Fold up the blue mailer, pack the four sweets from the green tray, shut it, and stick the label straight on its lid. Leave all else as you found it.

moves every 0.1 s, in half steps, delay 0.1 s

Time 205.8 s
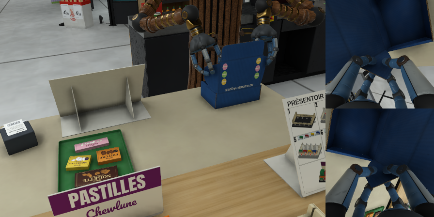C529 R550631578531586460482465408028t500476679i524501679m500524679r476499679e464596684 L619631600497587450432535565028t500524679i526500680m500476679r472500681e711598679

R513498514500538500500r506498498 L483500506499460498500r507502497e438532465
R509498511500528500500i496502499 L486498504499472498500i496498499r507502497e452524471
R503498507t500499500i497501499m500501500r505498498 L493498503t500501500i496498498e475510485
R498498501500492500500t500494500i504501500m500506500r498498498 L501498502499506498500t500506500i503499498m500494500r500503497e508494498
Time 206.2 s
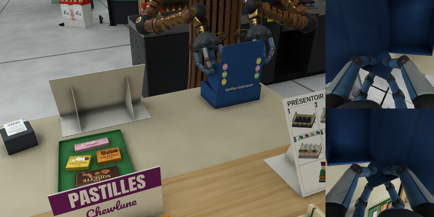C529 R552631580521587454461465415028t500476679i523502678m500524679r476499679e469599685 L616631601510587451419535547028t500524679i526500680m500476679r474500680e699604673

R494498496500476500500t500488500i512500499m500512500r490498498 L507498501500524500500t500512500i510499498m500489500r493503497e535480515
R490498493500466500500t500484500i520500499m500516500r482499498 L513498499500534500500t500516500i519499499m500484500r485502498
R490498493500464500500t500485500i525499499m500516500r478499498 L513498499498536501500t500515500i523499499m500484500r480501499
R490498493500464500500i522499500r480499499e481474491 L513498499499536503500i521499499r481501499e552466527
